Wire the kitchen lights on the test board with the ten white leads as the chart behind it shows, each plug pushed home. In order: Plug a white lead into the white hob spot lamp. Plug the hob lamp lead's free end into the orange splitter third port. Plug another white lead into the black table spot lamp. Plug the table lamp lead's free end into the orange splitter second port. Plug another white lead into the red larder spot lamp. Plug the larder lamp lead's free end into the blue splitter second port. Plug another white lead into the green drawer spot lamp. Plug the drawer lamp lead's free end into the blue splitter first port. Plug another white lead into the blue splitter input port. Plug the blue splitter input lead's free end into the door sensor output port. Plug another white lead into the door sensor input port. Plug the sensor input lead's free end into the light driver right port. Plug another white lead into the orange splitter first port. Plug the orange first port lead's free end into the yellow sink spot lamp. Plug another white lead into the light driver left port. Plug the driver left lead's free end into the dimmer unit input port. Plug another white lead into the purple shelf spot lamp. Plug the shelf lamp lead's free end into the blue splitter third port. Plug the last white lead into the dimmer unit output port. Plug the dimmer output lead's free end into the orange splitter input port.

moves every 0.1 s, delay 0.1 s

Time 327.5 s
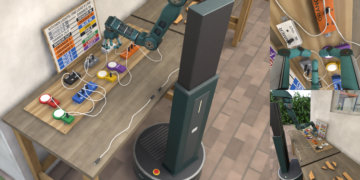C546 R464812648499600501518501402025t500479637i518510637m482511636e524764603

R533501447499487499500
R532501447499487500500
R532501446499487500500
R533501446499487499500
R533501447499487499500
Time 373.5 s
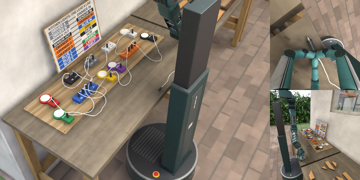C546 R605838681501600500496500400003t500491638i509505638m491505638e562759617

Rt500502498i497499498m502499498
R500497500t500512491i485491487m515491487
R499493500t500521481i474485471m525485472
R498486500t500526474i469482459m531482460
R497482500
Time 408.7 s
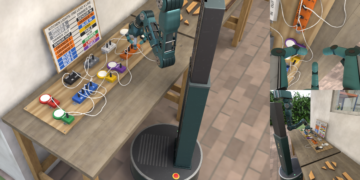C546 R501795634500600500581500441046t500468637i528516637m473516637e540769571

hold
hold
hold
hold
hold
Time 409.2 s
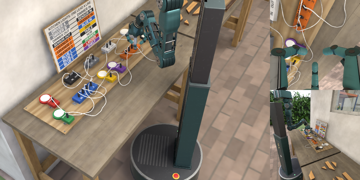C546 R501795634500600500581500441046t500468637i528516637m473516637e540769571

hold
hold
hold
hold
hold
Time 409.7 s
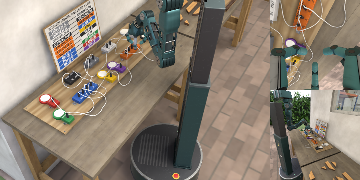C546 R501795634500600500581500441046t500468637i528516637m473516637e540769571

done
